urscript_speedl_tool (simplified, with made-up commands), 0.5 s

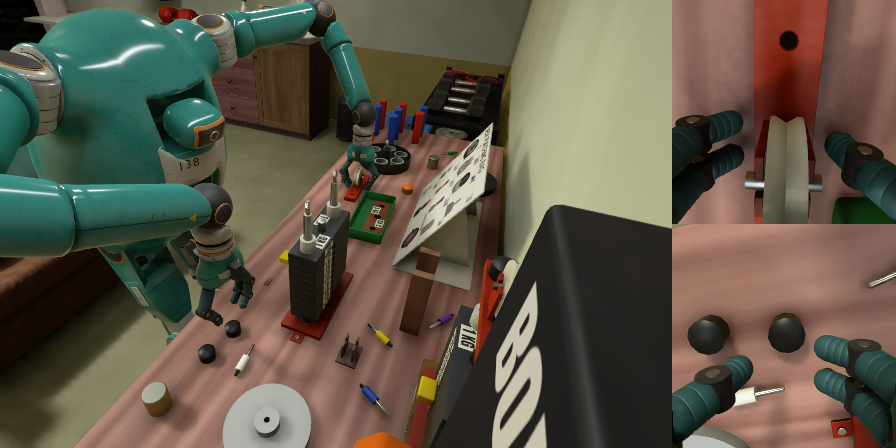R -183 549 457, 0 100 -1, 50 1 86, 37, tips 0 -28 145, 12 26 146, -12 26 146. L 100 603 1043, 0 100 0, 93 0 -37, 50, tips 0 34 145, 12 -33 147, -12 -33 146. Base. Camera 623, 3 60 80, 100 -4 0

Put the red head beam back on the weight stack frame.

right: speedl(in_tool([-0.001, 0.000, 0.013, 0.00, 0.01, 0.03]), a=5)
right: rq_move(178)
right: set_thumb([0.000, 0.000, 0.000])
right: set_index([0.000, 0.000, 0.000])
right: set_middle([0.000, 0.000, 0.000])
left: speedl(in_tool([0.000, 0.002, 0.002, 0.00, 0.00, 0.00]), a=5)
left: rq_move(154)
left: set_thumb([0.000, 0.000, 0.000])
left: set_index([0.000, 0.000, 0.000])
left: set_middle([0.000, 0.000, 0.000])
set_base([0.000, 0.000, 0.000])
